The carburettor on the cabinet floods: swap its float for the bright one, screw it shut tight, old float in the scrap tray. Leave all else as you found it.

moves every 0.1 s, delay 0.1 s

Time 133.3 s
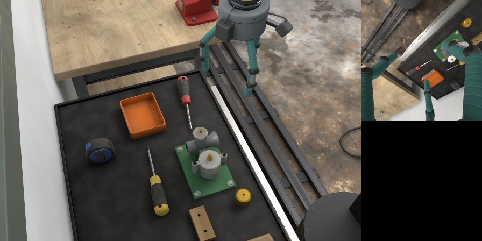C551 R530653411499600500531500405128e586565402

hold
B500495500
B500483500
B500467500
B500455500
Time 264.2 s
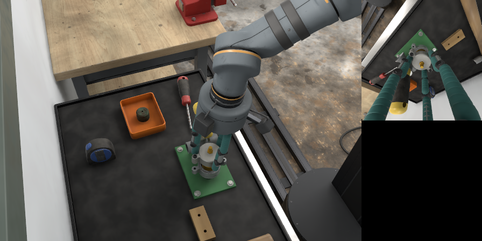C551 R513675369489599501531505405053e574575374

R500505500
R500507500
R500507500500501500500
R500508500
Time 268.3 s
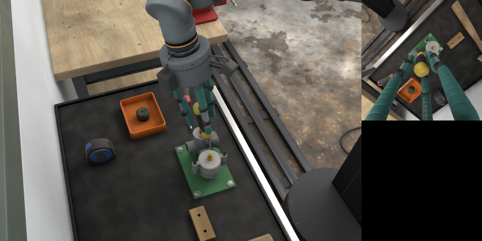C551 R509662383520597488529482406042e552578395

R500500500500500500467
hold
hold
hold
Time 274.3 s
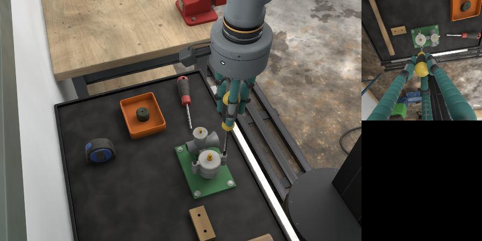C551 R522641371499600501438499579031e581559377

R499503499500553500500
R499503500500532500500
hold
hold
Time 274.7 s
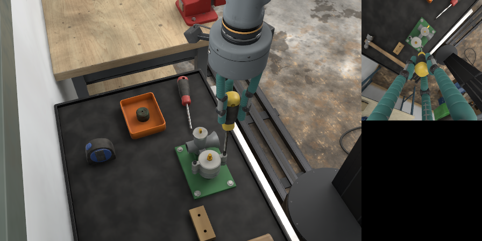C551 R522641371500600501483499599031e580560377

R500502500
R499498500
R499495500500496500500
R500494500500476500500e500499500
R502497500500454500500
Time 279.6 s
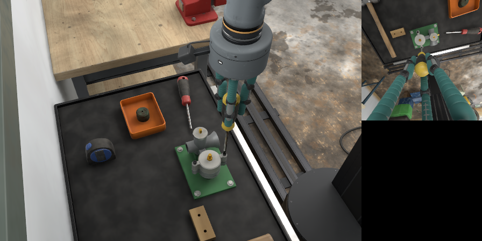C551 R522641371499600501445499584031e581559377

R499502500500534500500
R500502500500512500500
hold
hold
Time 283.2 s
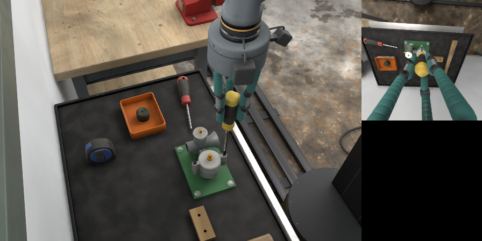C551 R522641372500600499577500436031e577549382

R500502500500559500500e505507495
R500502500500560500500
R501502500501559500500
R501502500500559500500
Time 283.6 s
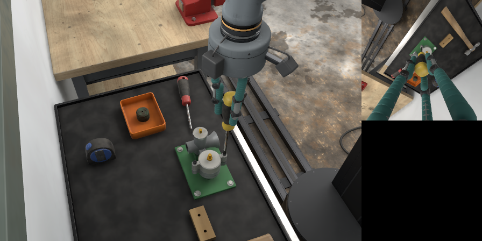C551 R522641372499600499510499401031e578551381

R501502500500559500500
R500502500500559500500
R500502500500559500500
R500502499501559500500
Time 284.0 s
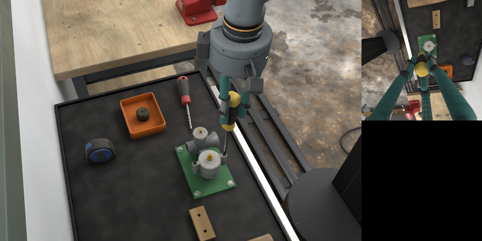C551 R522641372499600499429499429031e580552380

R500502499501559500500
R500502500500559500500e502511496
R500502500500559500500
R500502499500559500500
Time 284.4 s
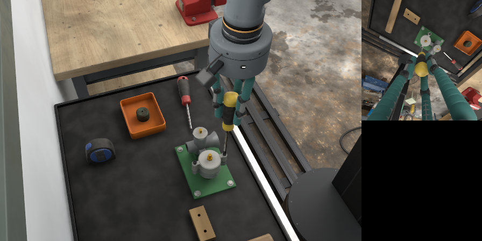C551 R522641372499600500402499521031e580556378

R500502499500559500500
R499502499500560500500
R499502500500559500500
R499502500500555500500
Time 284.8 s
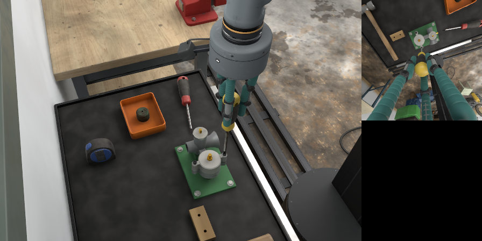C551 R522641371499600500455499589031e580559377

R500502500500535500500
hold
hold
hold
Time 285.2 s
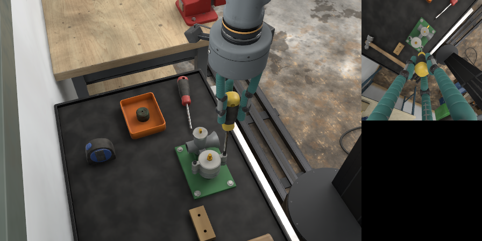C551 R522641371499600500483500599031e581560377

R500498500
R500494500500497499500
R500494500500476499500
R500497501500453500500
R501500501500443500500
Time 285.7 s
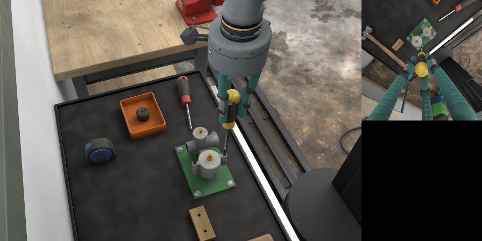C551 R522640372500600501450499586031e580558377

R501500500500442500500e502495501
R501499500499442500500
R500499501499442500500
R500500501500441500500
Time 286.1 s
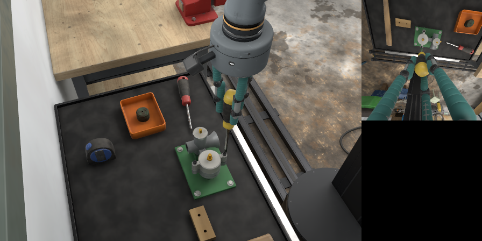C551 R522640372499600500401499516031e580555378

R500500501500442500500
R500499500500442500500
R500500501500442500500
R500500501499442500500e499497503
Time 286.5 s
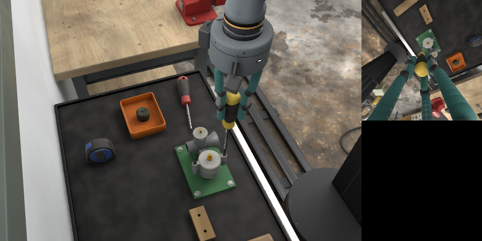C551 R522640372499600500426499433031e580552380

R500500501499442500500
R500500500500442500500
R499500500500442500500
R499499501500442500500
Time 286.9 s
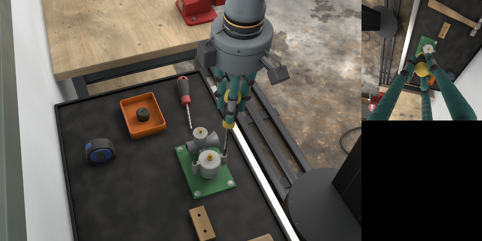C551 R522640372499600499494499400031e579551380

R500500501500442500500
R500500500500441500500
R499499500500442500500
R499500500500442500500
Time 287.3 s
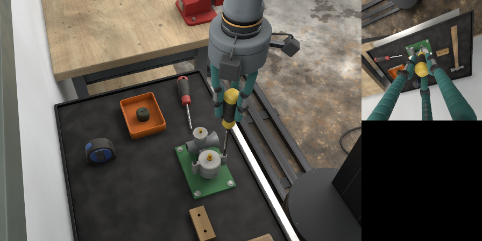C551 R522640372500600499581500441031e577548383

R499500499500442500500
R500500499500441500500e498500501
R500500500500446500500
R500503500500467500500
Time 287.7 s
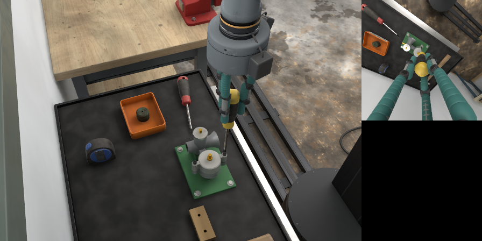C551 R521640372500600499597500523031e576547384

R500507500500492500500
R500506500500522500500
R500502500501547500500
R501502500501557500500
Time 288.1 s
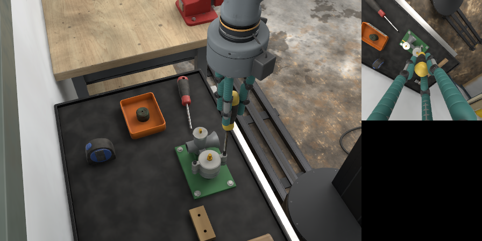C551 R521641372500600499600500498031e576548383

R501502501500559500500
R500502501500559500500
R500502501500559499500
R500502500500560500500
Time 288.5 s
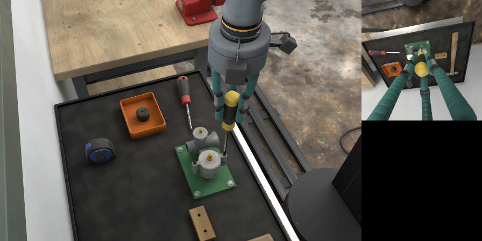C551 R522642372500600499570500429031e577549382

R501502500500559500500
R501502500500558500500e505508494
R500502500500559500500
R501501499501560500500
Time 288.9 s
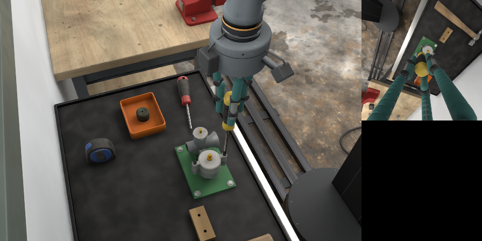C551 R522642372499600499489499401031e578551381

R500501500501559500500
R500501500500559500500
R500502500500559500500
R500502500501559500500
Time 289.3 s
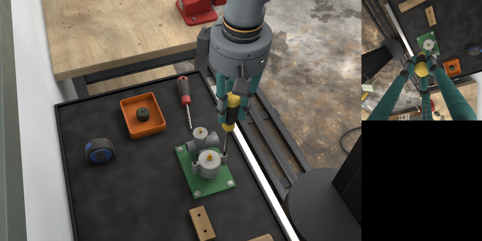C551 R522642372499600499410499457031e580554379

R500502500501558500500
R500502500501559500500
R500502500500559500500
R500502500500559500500e501511497
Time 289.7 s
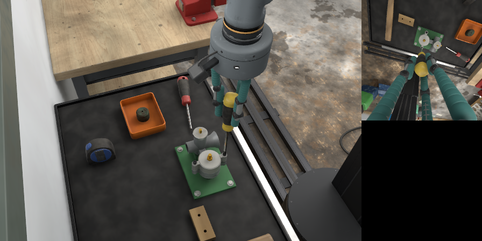C551 R522642372499600500410499543031e580556378

R499502500500558499500
R499502499501558499500
R500502500501555500500
R500502500500534500500
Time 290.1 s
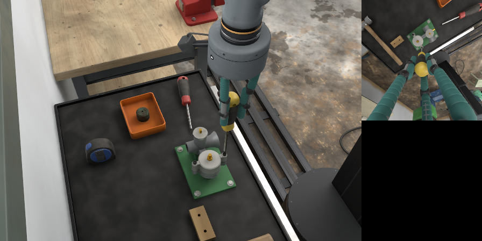C551 R522642371500600501465499594031e580559377

R500502500500511500500
R500502500
hold
R500501500
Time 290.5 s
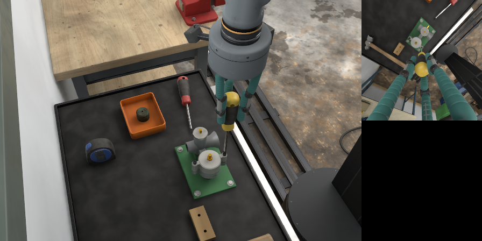C551 R522642371499600500484500599031e580560377

R500497500
R500494500500496499500
R500494501500475500500
R500498501500453500500
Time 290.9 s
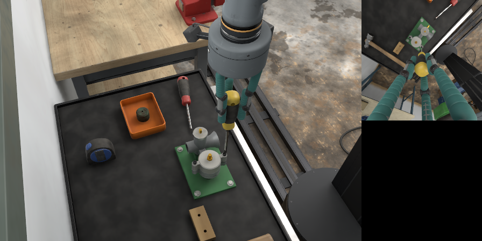C551 R522640372500600501469499595031e580559377

R502500500500443500500
R501500500500441500500
R501499500500442500500
R500499501499442500500e501495503
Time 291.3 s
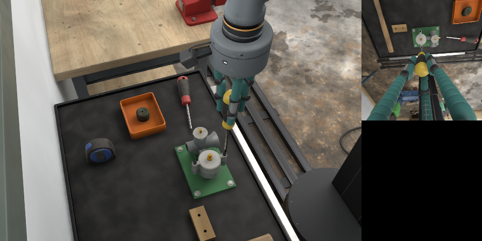C551 R522640372499600501407499537031e581555378

R500500501499442500500
R501500501500442500500
R500499500500442500500
R500500501500441500500
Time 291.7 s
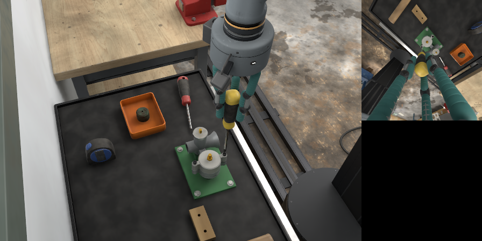C551 R522640372499600500413499452031e580552379

R500500501500441500500
R500500501500442499500
R499499500500442499500
R499500500499441500500
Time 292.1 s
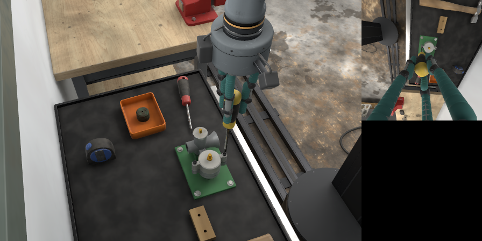C551 R522640372499600500471500404031e579550380

R500500501499441500500e498498503
R500499501500441500500
R500499500500441500500
R499500500500442500500
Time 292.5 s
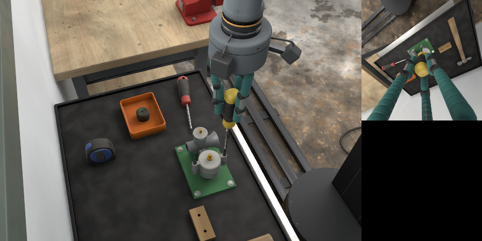C551 R522640372500600499557500418031e578549382

R498500500500442500500
R499500500500441500500
R500500499500442500500
R501500499500446500500
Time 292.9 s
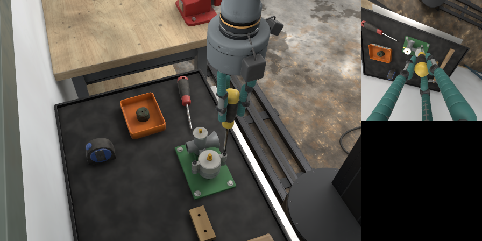C551 R521640372500600500600500503031e576547384

R500504500500466500500
R500507500500492500500
R500505500500523500500
R500502500500547500500e503505495
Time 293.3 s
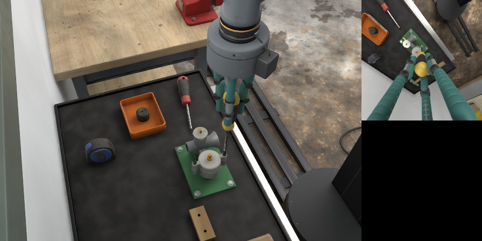C551 R521642372500600500596500527031e575547384

R500501501500557500500
R501501500500559500500
R501501500500560500500
R500501500500558500500
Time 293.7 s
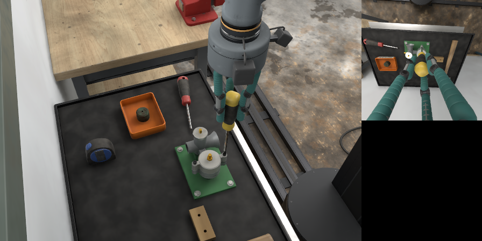C551 R522642372500600499577500436031e577549382

R500501500500559500500
R500501500500558500500
R500501500500559500500
R500501500500559500500e504507495
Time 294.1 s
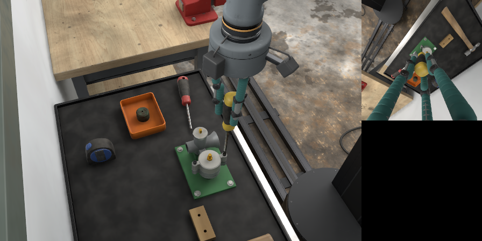C551 R522642372499600499498499400031e578550381

R500501500500558500500
R501501500501558500500
R500501500501558500500
R500501500501559500500
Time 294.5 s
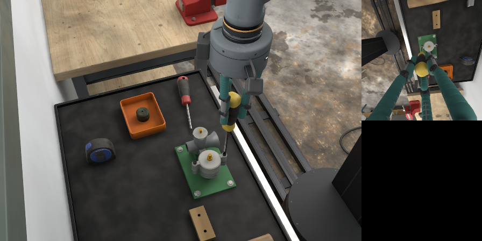C551 R522642372499600499422499438031e580553380

R500501500501558500500
R500501500501558500500
R500501500500559499500
R500501500500559499500e500511497
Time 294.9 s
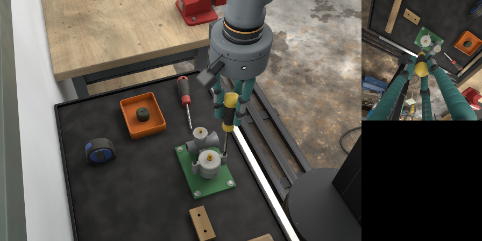C551 R522642372499600500402499522031e580555379

R500501500501558499500
R500501499501558500500
R500501500501559500500
R500501500500554499500
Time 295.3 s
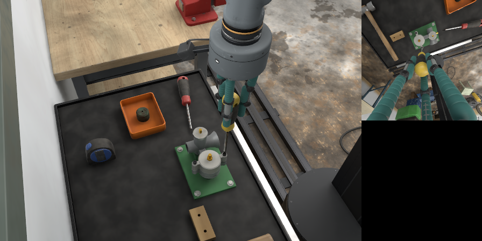C551 R522642371499600500446499584031e580558378

R499501500500534499500
R500501500
hold
hold
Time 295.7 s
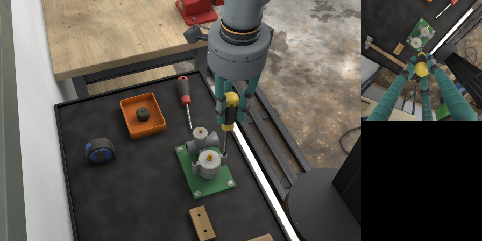C551 R522642372499600500484500599031e580560377

R500497500
R500494500500496499500
R500494500500475500500
R501497500500453500500
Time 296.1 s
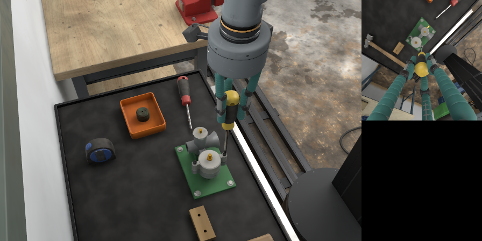C551 R522640372500600500477500597031e580559377

R502500500500444500500
R500500500500442500500
R500500501500442500500
R501499500499442500500e501495502
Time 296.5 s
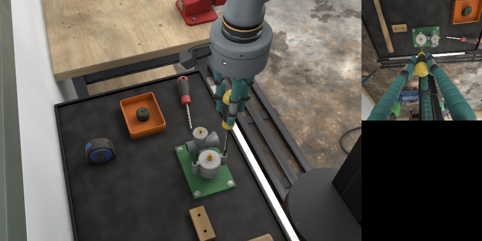C551 R522640372499600501407499537031e580555378

R501499501499442500500
R501499501500441500500
R500500500500441500500
R500500500500442500500
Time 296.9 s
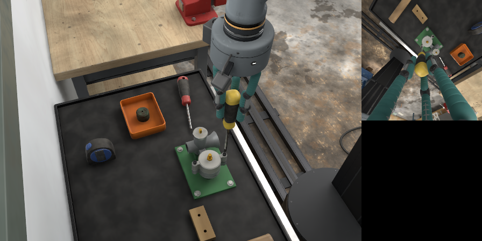C551 R522640372499600500413499451031e580552379

R499500501499442500500
R500500501499442500500
R500499501500442500500
R500499501500441500500e497499502
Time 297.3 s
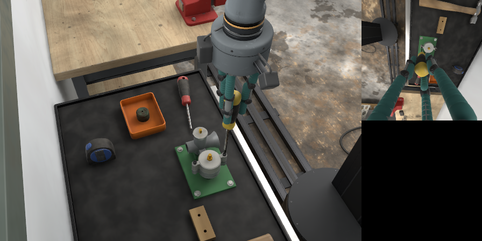C551 R522640372499600499472499404031e579550381

R499500501500441499500
R499500500500442500500
R499500500500441500500
R499500500500442500500
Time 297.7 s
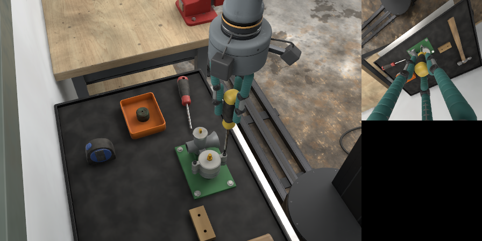C551 R522640372500600499566500425031e578548382

R500500500500442500500
R500500500500442500500
R500499500500442500500
R499500499500446500500
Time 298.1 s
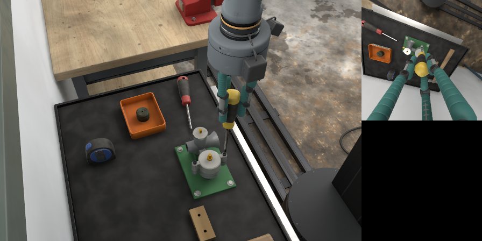C551 R522640372500600500600500503031e576547384

R500504499500466500500
R500507500500492500500
R500505500500523500500
R501502501500547500500
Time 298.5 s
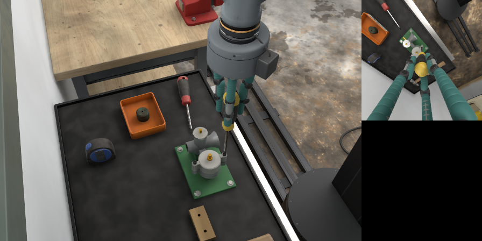C551 R521642372500600500596500526031e575547384

R501502501500557500500e504505494
R500502501500559499500
R501502500500559499500
R501501500500559500500
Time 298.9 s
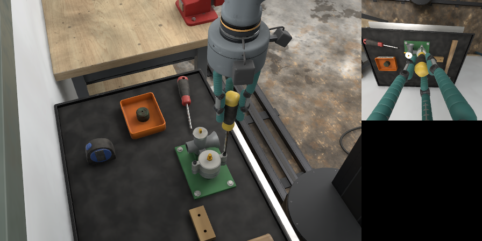C551 R522642372500600499584500445031e576548383

R501501500500559500500
R500501499500559499500
R500501499500559499500
R501501499500559500500
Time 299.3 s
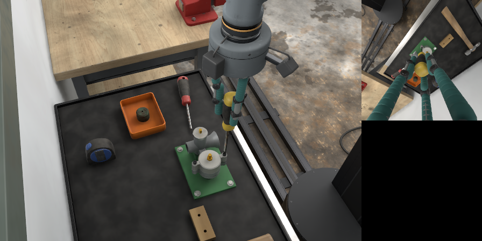C551 R522642372500600499499499400031e578550381

R501501499500559500500e505507495
R501501499500558500500
R500501499501558500500
R500501499501558500500
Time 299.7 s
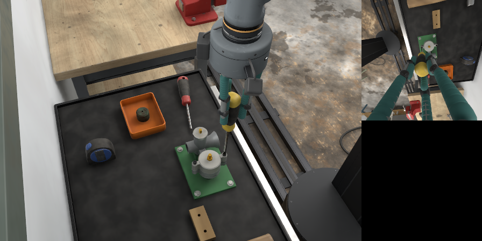C551 R522642372499600500421499438031e579553379

R500501500500558500500
R500501500500559500500
R500501500500558500500
R499501499501558500500
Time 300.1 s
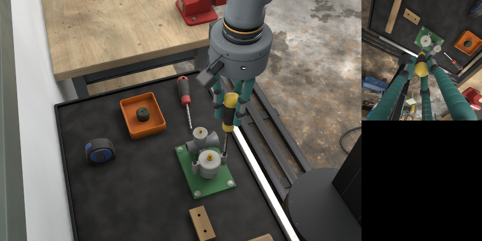C551 R522642372499600500401499511031e580554379

R499501500500558499500e500511498
R499501500500559500500
R500502500500559500500
R500502500501554500500
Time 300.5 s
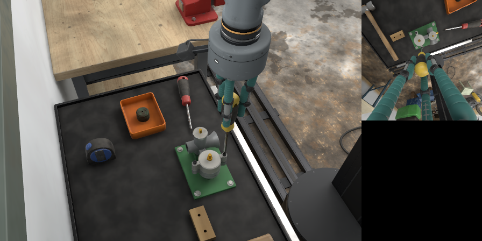C551 R522642371499600500456500590031e580558377

R500502500500533499500
R500501500500512499500
hold
hold
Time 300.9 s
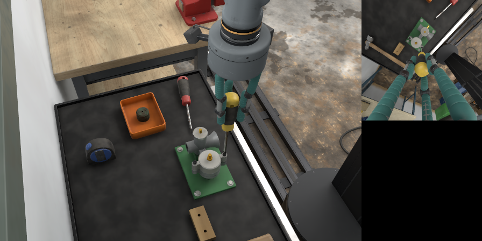C551 R522642371500600500484500599031e580559377

R500497499
R500494499501496500500
R500494499500476500500
R501497500500454500500
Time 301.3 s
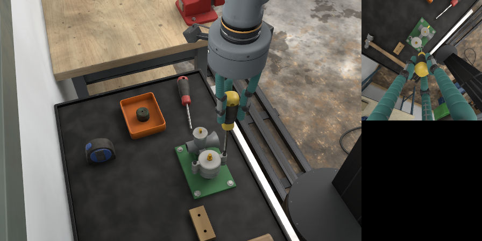C551 R522641371500600501477499597031e580559377

R501499501500444500500
R500500500500443500500
R500500500500443500500
R501499500500444500500
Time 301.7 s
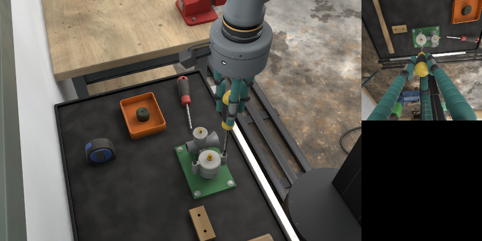C551 R522640371499600501413499549031e580555378

R501499501500444500500e500496502
R500499501499443500500
R500500501500443500500
R500500500500444500500
